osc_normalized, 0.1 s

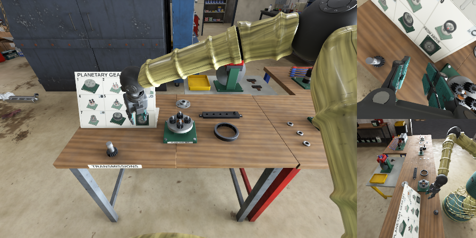R 633 310 1008, 29 23 -93, 65 -76 1, 42. Base. Camera 134 17 1449, 75 16 -64, 20 -98 0

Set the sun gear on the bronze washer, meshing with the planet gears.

[-0.095, 0.114, -0.013, -0.003, 0.006, 0.048, 0.24, 0.000, 0.000, 0.000]
